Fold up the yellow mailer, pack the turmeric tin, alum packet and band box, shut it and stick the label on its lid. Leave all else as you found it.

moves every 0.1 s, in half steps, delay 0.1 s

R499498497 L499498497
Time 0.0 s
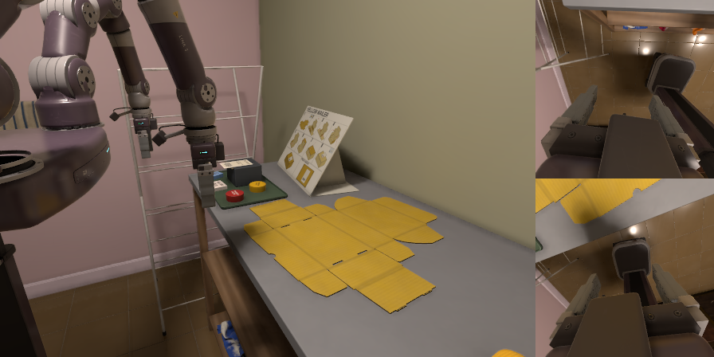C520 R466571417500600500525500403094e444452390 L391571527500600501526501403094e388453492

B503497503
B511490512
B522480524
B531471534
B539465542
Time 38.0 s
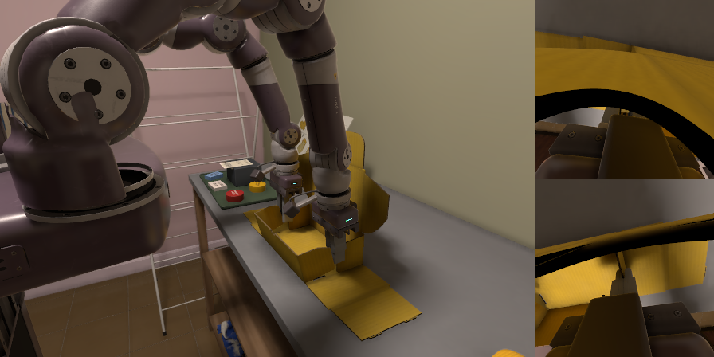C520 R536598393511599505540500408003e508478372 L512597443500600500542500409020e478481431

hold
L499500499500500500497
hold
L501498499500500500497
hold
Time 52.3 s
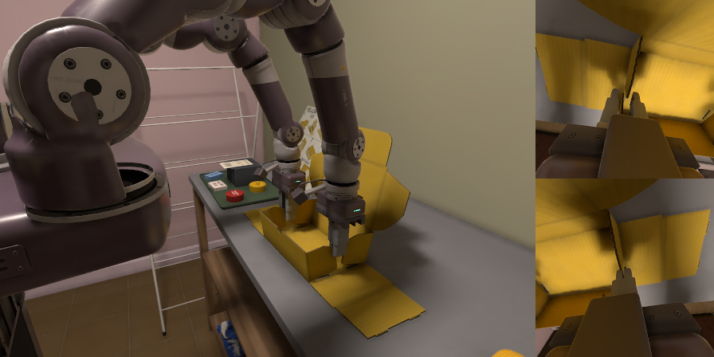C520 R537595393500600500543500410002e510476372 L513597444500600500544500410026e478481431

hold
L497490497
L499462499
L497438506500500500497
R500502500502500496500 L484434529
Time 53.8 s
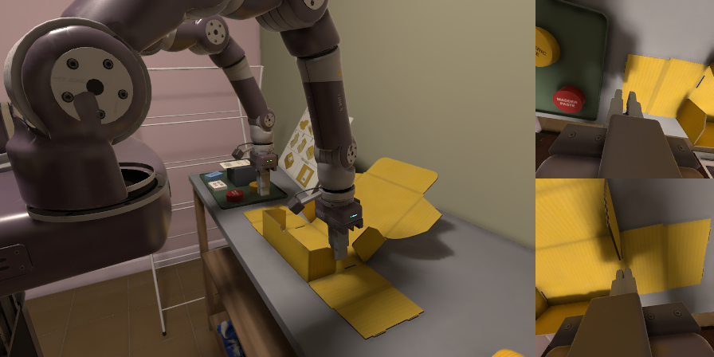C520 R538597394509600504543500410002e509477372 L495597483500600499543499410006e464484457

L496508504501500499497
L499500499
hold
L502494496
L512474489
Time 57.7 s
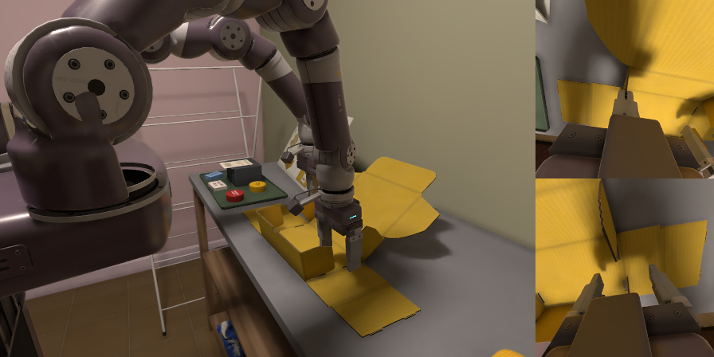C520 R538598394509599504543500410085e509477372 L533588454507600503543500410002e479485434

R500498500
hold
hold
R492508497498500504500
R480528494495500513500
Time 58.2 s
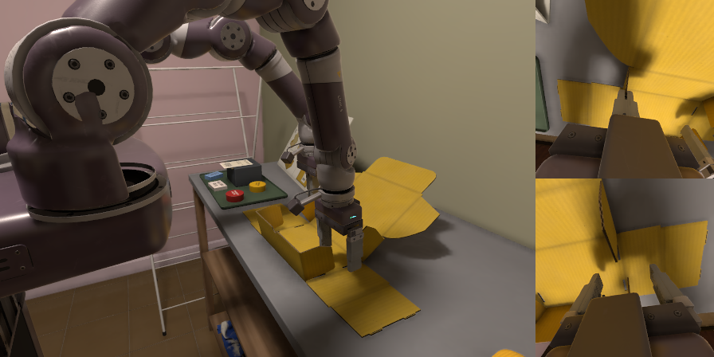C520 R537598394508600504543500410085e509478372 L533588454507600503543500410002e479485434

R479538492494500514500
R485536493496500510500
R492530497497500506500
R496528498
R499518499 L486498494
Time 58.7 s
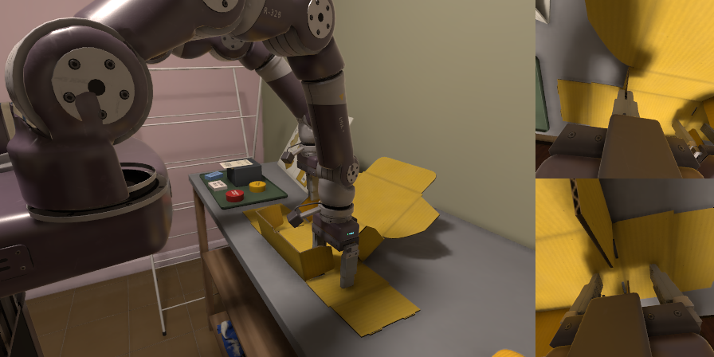C520 R534607393500600500543500410085e511486374 L533588454507600504543500410002e479485434

R497516497 L469498485
L458500479498502504500
L454504475497502506507
L453510473
L453516473
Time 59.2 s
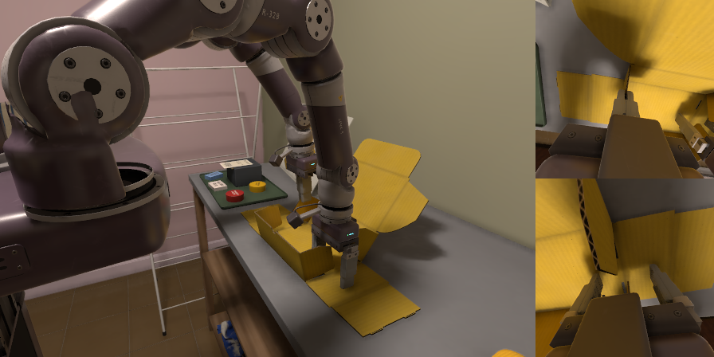C520 R534607393500600500545500410085e512486374 L524588451509599504544500410003e476478433

L458524476
L461530476
L472526482
hold
L496508496
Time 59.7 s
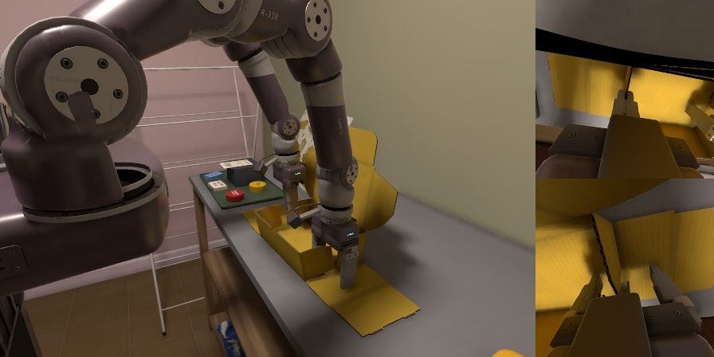C520 R534607393500600500544500410085e512486374 L516592447508600504544500410003e476478432

hold
L497506497498502504490
R499508499500502500500 L496508496
R497498500500502500474 L494512494
R499478501 L493514493
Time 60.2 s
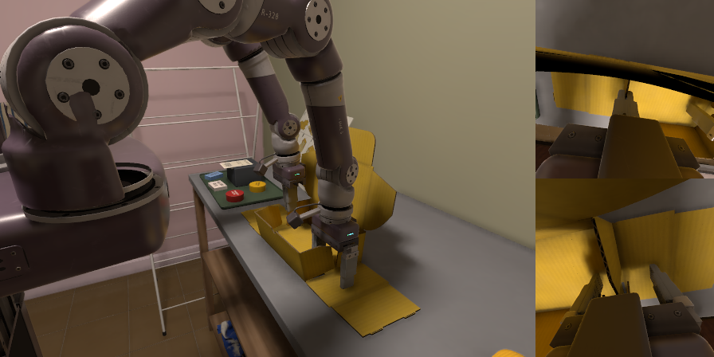C520 R534607393500600500544500410084e511486374 L516592447508600504543500410002e475477432

R500456503500500500460
R500446503500500500475
R503446503
R504460502
R500482500
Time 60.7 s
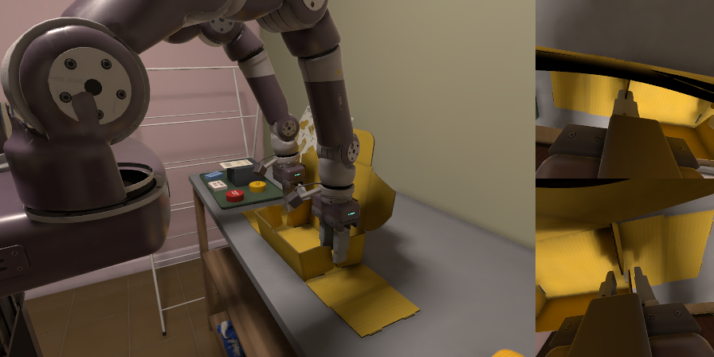C520 R535595394500600500544500410034e509476372 L516593447509599504543500410002e475477431

hold
hold
R500498500500500500490
R500500500500502500500 L489516494500502500500
R500500500500502500476 L487518493502502496500
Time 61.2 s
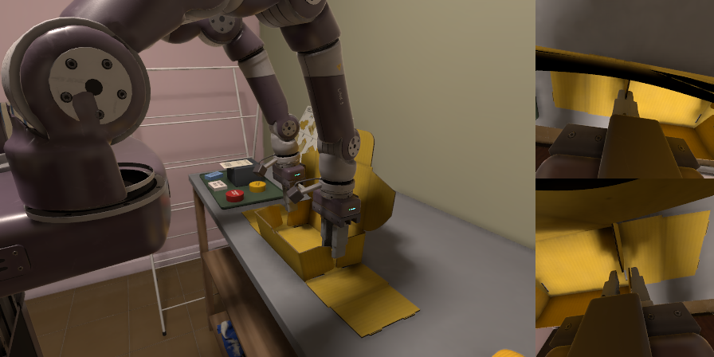C520 R535594394500600500543500410024e509476372 L516593446511599505543500410002e475477431

L489516494500500500500
hold
hold
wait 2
R500502500501500499508
R501504501
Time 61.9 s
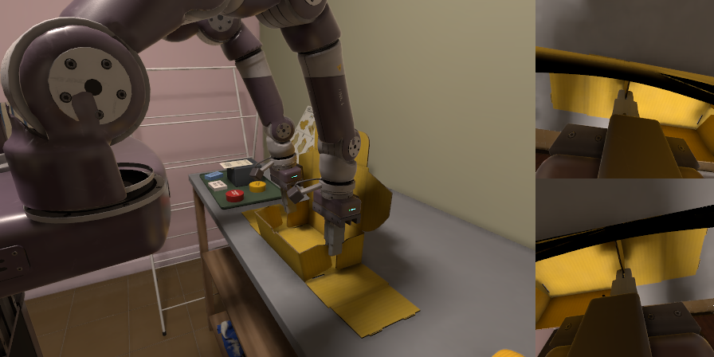C520 R535595394500600500543500410002e509476372 L516593446513599506543500410002e475477431

R504508502
R504510502
R503514500
R504516502
R504518502500500500508
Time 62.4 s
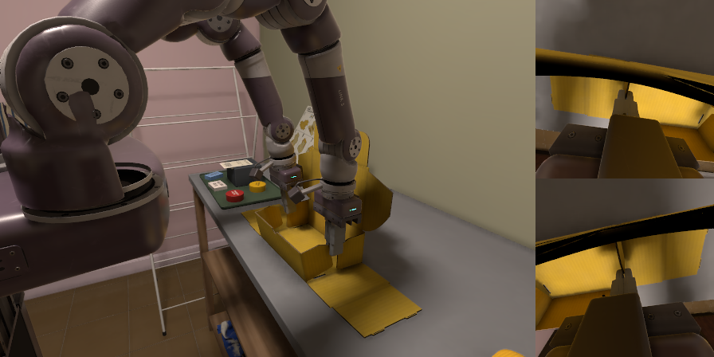C520 R535595394500600500543500410003e509477372 L515593446514599507543500410002e475477431

R504520502
R501516501
R501514501
hold
hold
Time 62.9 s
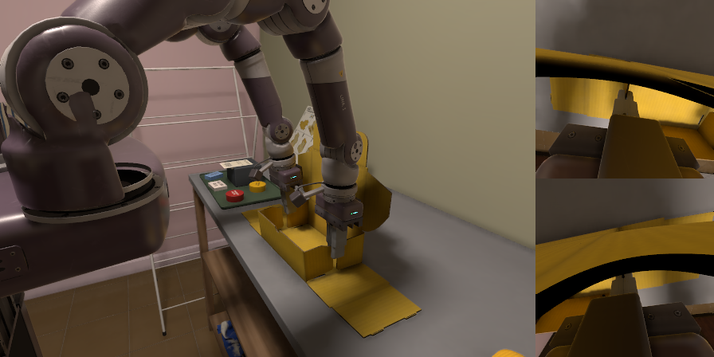C520 R536597395500600500543500410003e510479373 L515594446515599507543500410002e475477431

hold
R499510499500500500490 L494508497
L494508497498502507524
R499512499
L499504499497500506500
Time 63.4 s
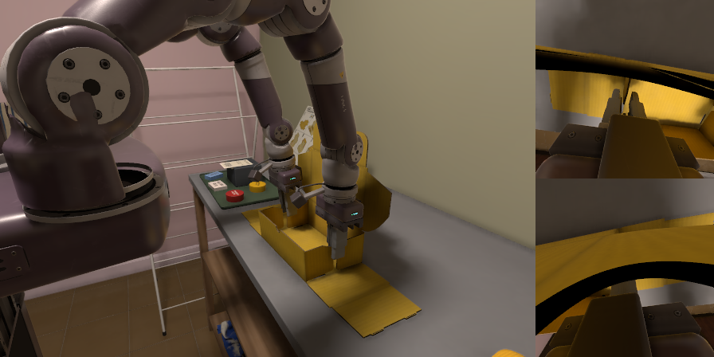C520 R536597395500600500543500410002e510479373 L515595446513599506543500409026e475478431

L499500499
L499494499
L499468499
L496440504500500500493
L482436525498500504500
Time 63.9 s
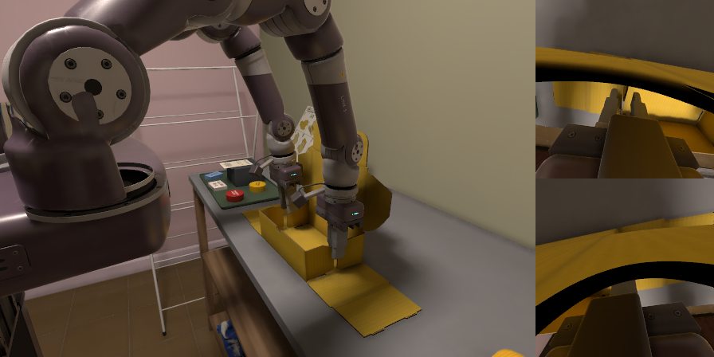C520 R537597395500600500543500410002e510479373 L514588446512599505543500410019e473472431

L466448552497500508491
L453472575496500510500
L446494588494498511490
L444514589496498510500
L446530588497500508500
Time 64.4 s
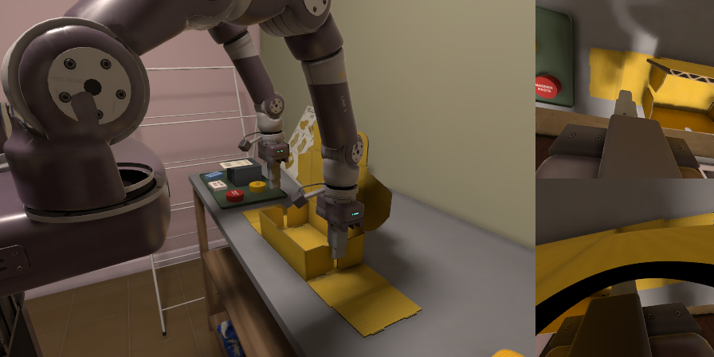C520 R537597395500600500543500410002e510479373 L502583466504600501543499410000e466469444

L453548581498500507500
L459564573
L467566559
L476554545
L487532524
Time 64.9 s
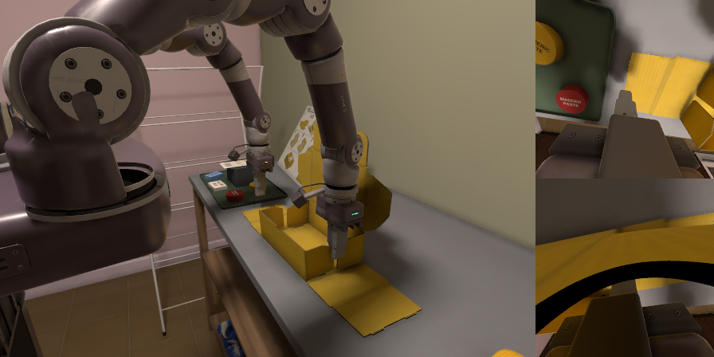C520 R537597395500600500543500410002e510479373 L492598484500600500543499410000e463484457

L496510507
R496512496
hold
hold
hold
L501500499
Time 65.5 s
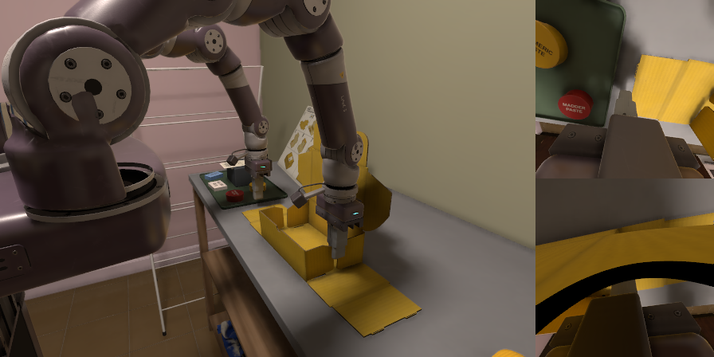C520 R537597395500600500543500410002e510479373 L492599485500600500543500410000e462485458

L503500497
hold
hold
hold
L501518501
L501538501
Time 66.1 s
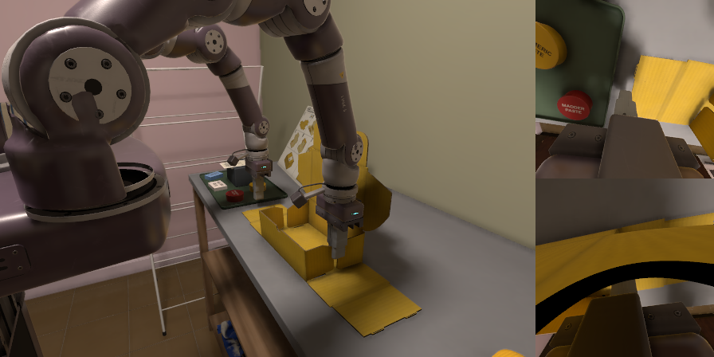C520 R537597395500600500543500410002e510479373 L492600485501600500543500410000e463487458

L500540500
L500528500500500500500
L501512499
hold
hold
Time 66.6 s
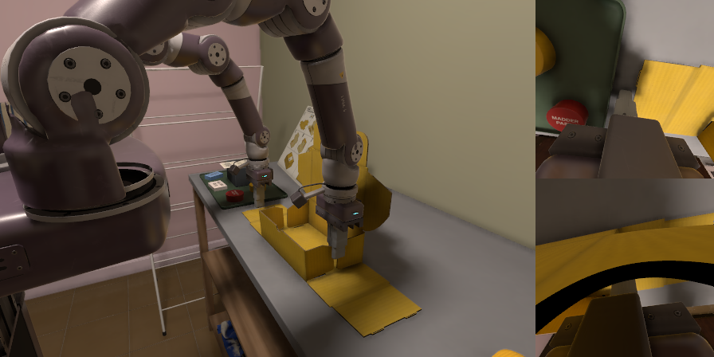C520 R537597395500600500543500410002e510479373 L493607486500600500543500410000e464492459

L502504493
L504502490
L506502486
L505500485
L503500489
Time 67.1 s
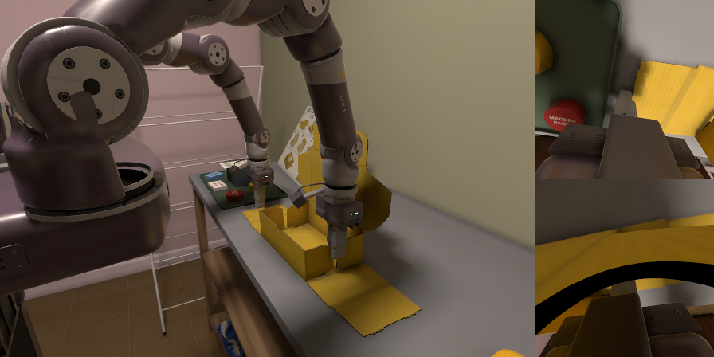C520 R536597395500600500543500410002e510479373 L493607484500600501544500410000e464492458

L502500493
hold
hold
L502500493
L503500492
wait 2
L504490490492500497500
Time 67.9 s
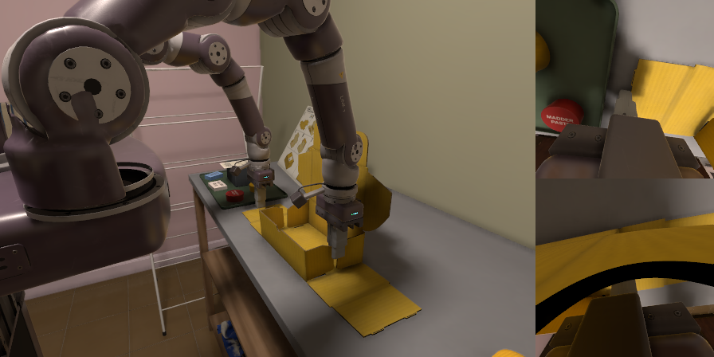C520 R537597395501600500543500410002e510479373 L494607484500600501544501410000e465492458

L505480487485500493500
L503478489476500490500
L502480487471500487500
L505480487469500485500
L506480486469500485500
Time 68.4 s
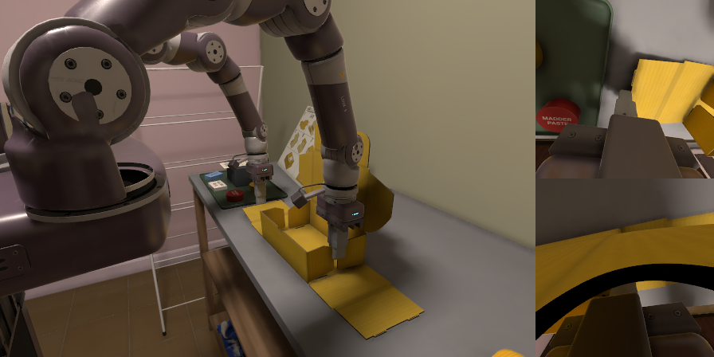C520 R537597395501600500542500409002e510479373 L494602482509598482543480412000e460491463

L506478483468500484500
L508474482469498482500
L513466471476496481500
L519458459482496481500
L522466448486496486500
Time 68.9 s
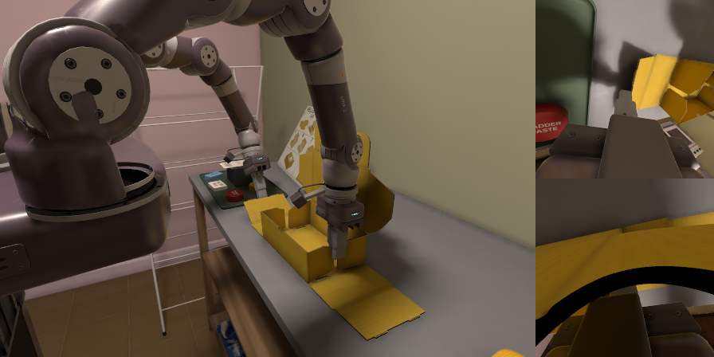C520 R537597395501600500542500409003e510479373 L497594478524588459538452421000e455490467

L524484447489498491500
L517520459492500494500
L511554473492500497500
L508566479490500498500
L506558483493502498500
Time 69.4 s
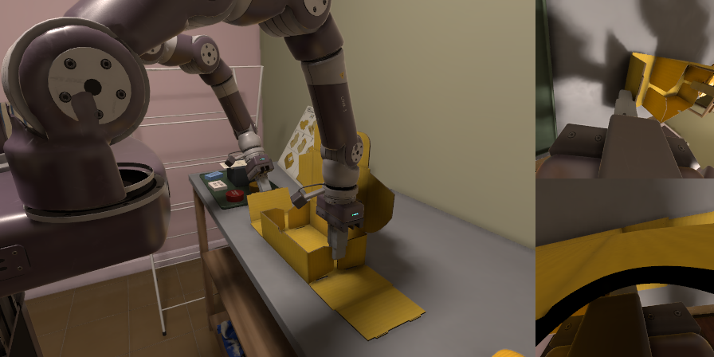C520 R537597395501600500542500409003e510479373 L501599468530582451536443426000e457498466

L503532489
L502508493
L502478493500498497500
L505458487499496496500
L509450480499496493500
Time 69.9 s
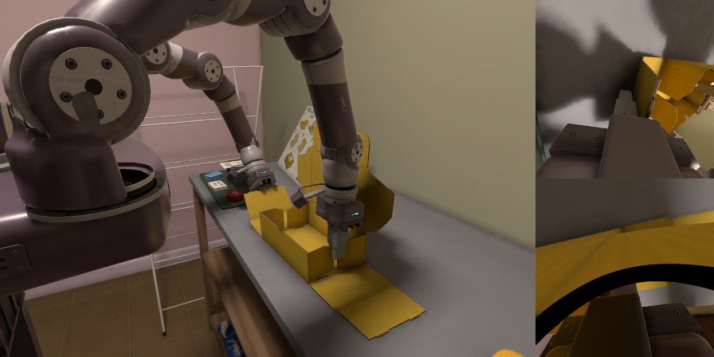C520 R537597395501600501542500409002e510479373 L502602465532580449535440428000e458497465

L515450472500494492510
L516452465502494493509
L518456458500496494512
L521462455
L521470455
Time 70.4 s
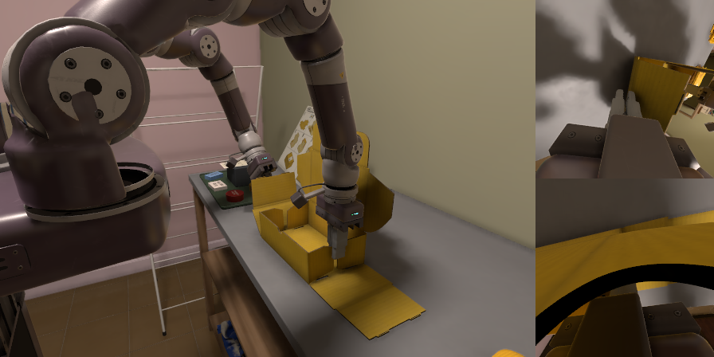C520 R537597395501600501543500410002e510479373 L506589457539578451535439429022e459484459

L520480454
L521490455
L518502464
L512508472500500500500
L505508485
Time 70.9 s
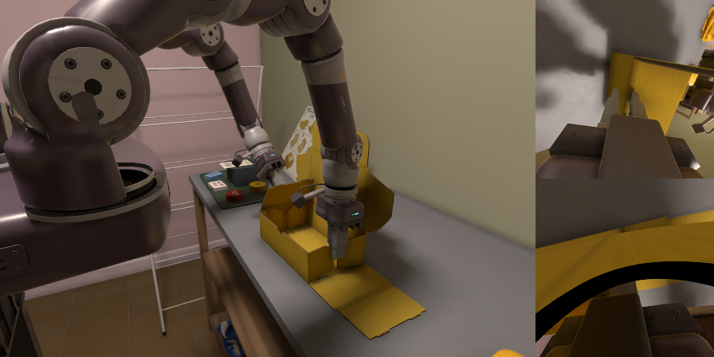C520 R537597395501600501543500410002e510479373 L512586446539578451534438429022e463481452

hold
hold
L503506492
L506508489500498500500
L506510486500496500500
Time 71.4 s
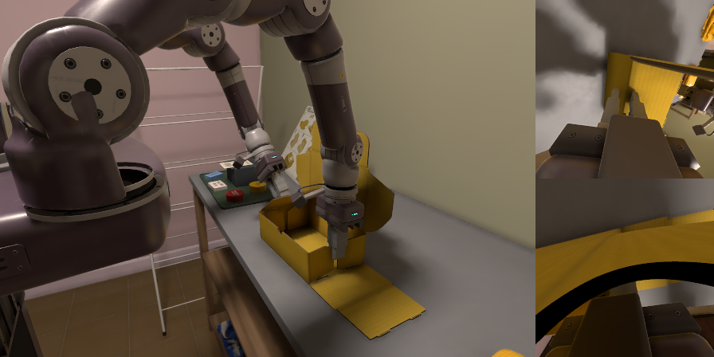C520 R537597395501600500543500409003e510479373 L512587445539578451535438429021e463482452

L507512485500496500500
L507514485
L506516486
L506520489500498500500
L504520490
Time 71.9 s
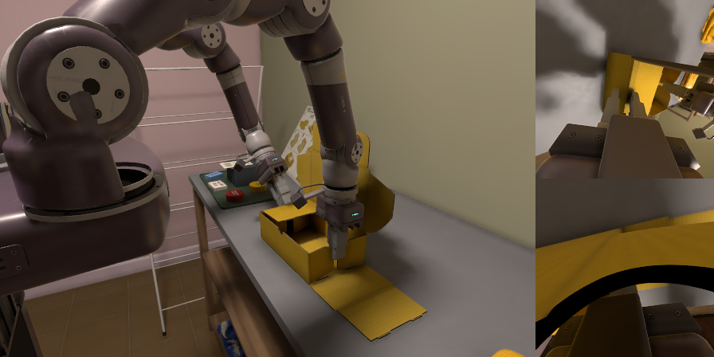C520 R537597395501600500542500409003e510479373 L513588444540578452536438430022e464483452

L503518489
hold
hold
R496510498499498501521
hold
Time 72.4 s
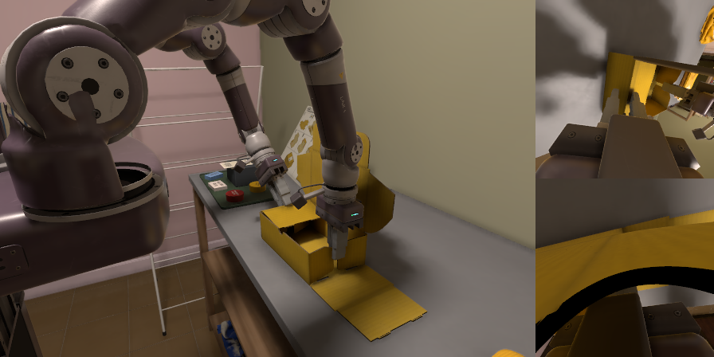C520 R537597395501600500542500409014e510479373 L513588443541577451536437431023e464484452

hold
hold
hold
hold
R500494494
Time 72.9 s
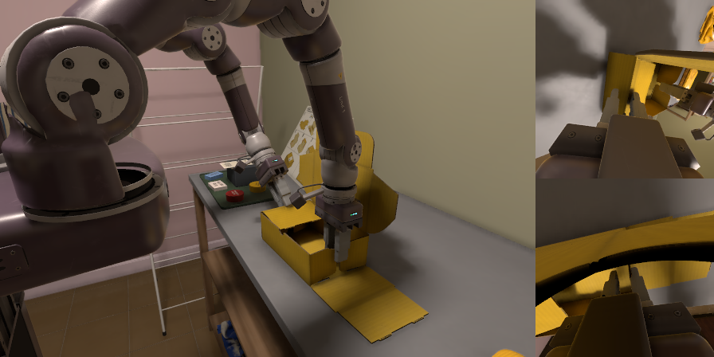C520 R536598395501600500543499410024e510479373 L513588443541577451535437431023e464484452

R502468490501498501500
R500442500501496501500
R490432515500494500500
R474446539500496500495
R459472564501498501500
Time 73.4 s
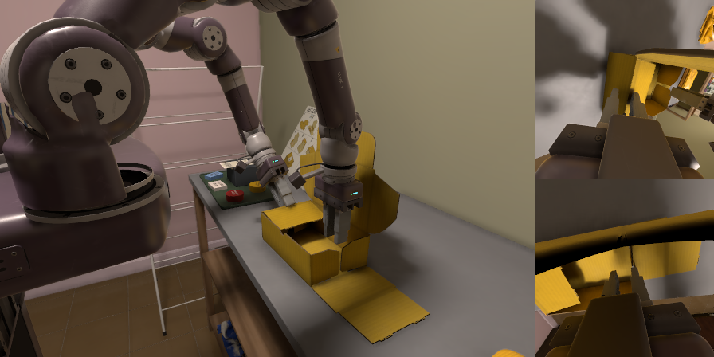C520 R534585398501600500546500411019e505469372 L514588443541577451536437431023e464484451

R451496579504500499491
R451512585506500497500
R453520587510500499490
R453528584513500499500
R460538568520500503500
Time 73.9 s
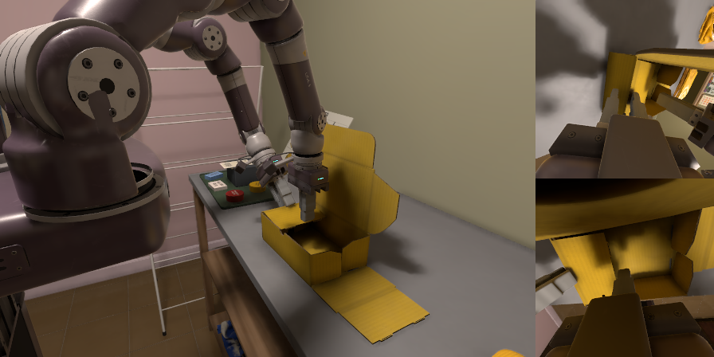C520 R521588421503600506546504411000e496474384 L514588443541577451536437431023e464484451

R473550545528500512500
R487552527532500516500 L499516496506500503500
R490550524532500516500 L500520492
R491540525531500515500 L500520489
R489528527531502515500 L499520487
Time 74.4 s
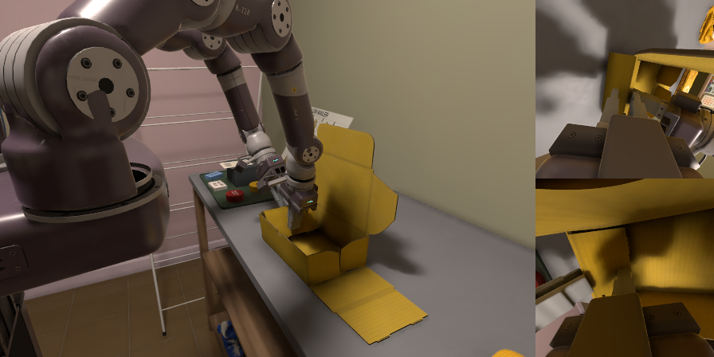C520 R516599431490594532543533416000e499487382 L513589442541577451536437431022e464484451

R487520527532502516500 L503512489
R485510528532500514500 L500502492
R484504526528500512500 L497500491
R484504526524500510500 L499502490
R488504522515500507500 L502502490
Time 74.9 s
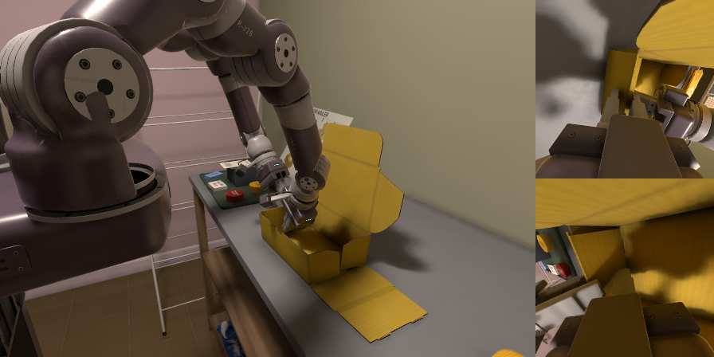C520 R513602437479581555537559428000e499498376 L514591441540579453536439429023e465484450

R494502514508500503500
hold
hold
R494504508 L502510487
R494506508 L502518487496500498497
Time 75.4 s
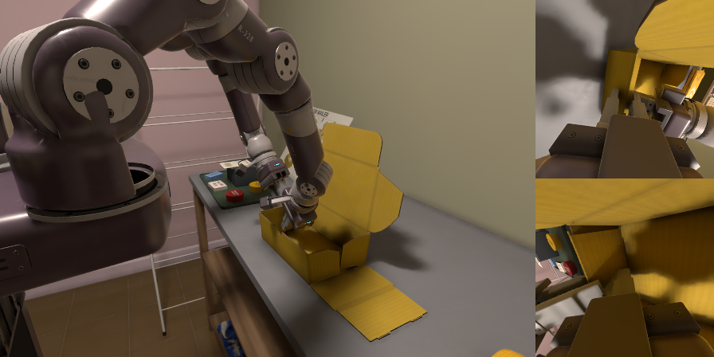C520 R513602438479579557536561430000e499499376 L514591442540579454536440429023e465484450

R494508508 L502526487
R494510508 L502532487496500498496
L502532487
hold
hold
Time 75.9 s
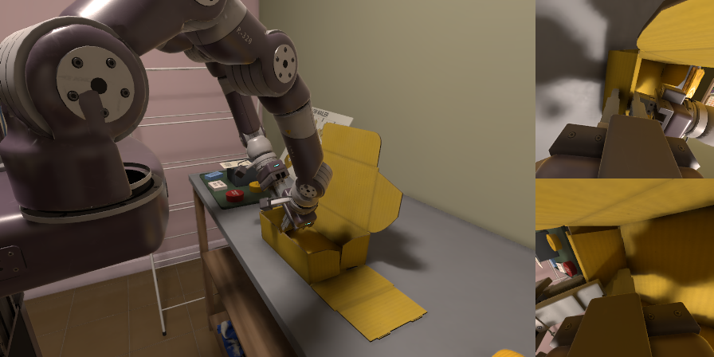C520 R513603438479579558536561430000e499500376 L514591442540579453535439429022e465485450

hold
hold
hold
hold
R509490486492500497500 L502530487
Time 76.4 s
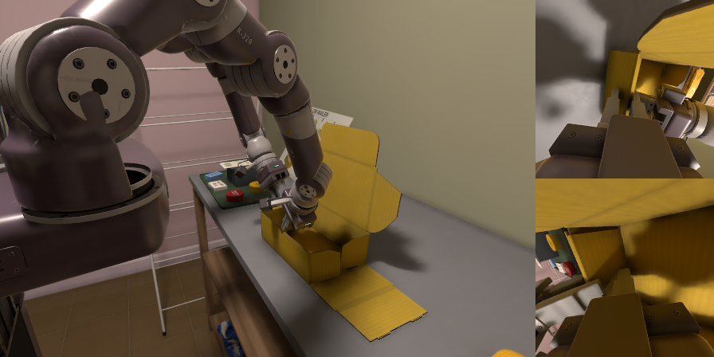C520 R513603438479579558536561430000e499500376 L514591442540579453535439429022e465485450

R524472461482500492500 L502532487
R538452439476500490500
R546444423471500489500e506452489 L500530489501498501510e513518502
R549440418468500489500 L502516490503500503504
R547438413468500486500 L507482502507500502497
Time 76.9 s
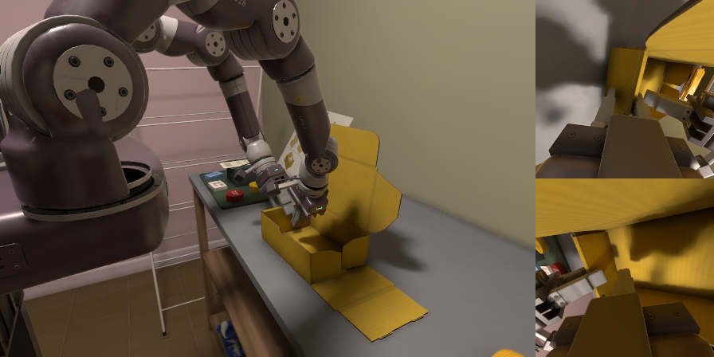C520 R522591422486591539541541418000e500482370 L514594440540578452536439430029e466486451

R543446409469498488500 L500478503508502506500
R545456405472498488500 L496478504512504510500
R548476402476500492500 L496490504518504516500
R552492398480500494500 L496502504522504520500
R553502397480500494500 L498506504525504523500
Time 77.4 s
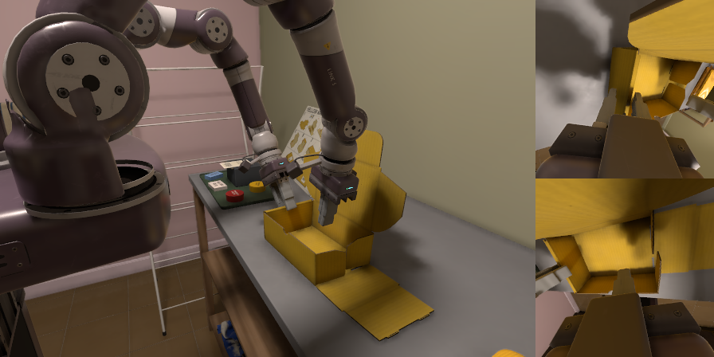C520 R534582398494598518544519412000e504469362 L514591442528588462540454421031e469479446

R553502397482500492500 L498504504525506523500
R549504398483500494500 L496504504525506523500
R551506399483500494500 L494504503526504522497
R549516401485500495500 L496504501528502520500
R548530405487500495500 L499504501529500516500
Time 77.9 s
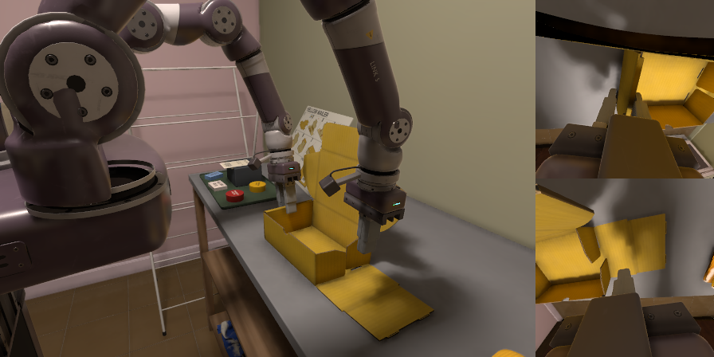C520 R548584371498600505545505411000e512469352 L514592443507599485544483412028e475476437

R543550415490500496500 L499504501527500513500
R536566424 L499502501521500510473
R528564440 L499500501513500505500
R522552454
R511528473
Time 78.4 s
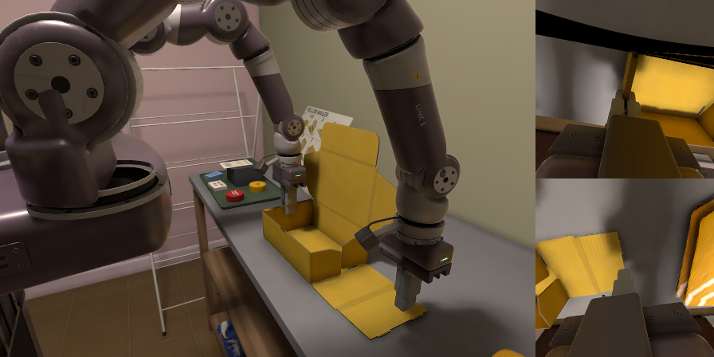C520 R557599353499600501545501411000e521482344 L514592443500600500544500410009e478476431

hold
hold
hold
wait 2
L496500501
hold
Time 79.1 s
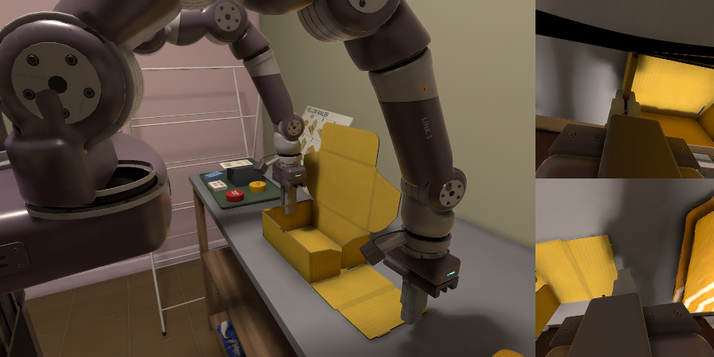C520 R558600352500600500545500411000e522483343 L514593443500600499545499411009e478476431

L496500501
hold
hold
R496520501
R494538500499502499500
R496538501
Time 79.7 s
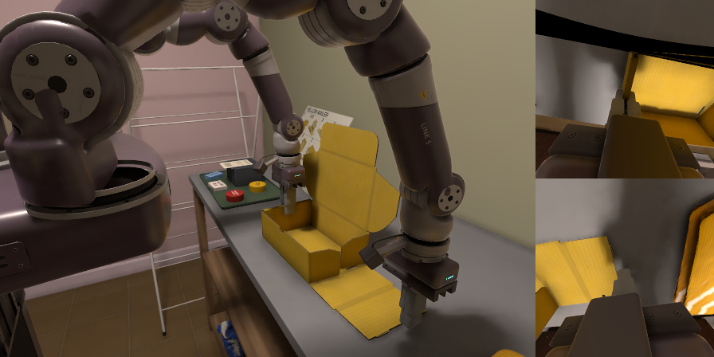C520 R557604352500600500544500410000e523487344 L513593443500600499545499411008e478476431

R497526500
R497512500
hold
hold
R496502504
R494502508
